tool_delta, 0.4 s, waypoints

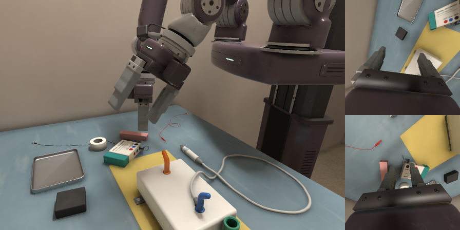R -78 260 583, -1 99 -13, 11 -13 -99, 40. L -64 140 384, -52 84 -18, 61 51 62, 88. Base. Camera 343, 1 36 93, 100 -4 0

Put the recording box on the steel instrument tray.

R527473501508500556488 L543524546472499545500 B500500500
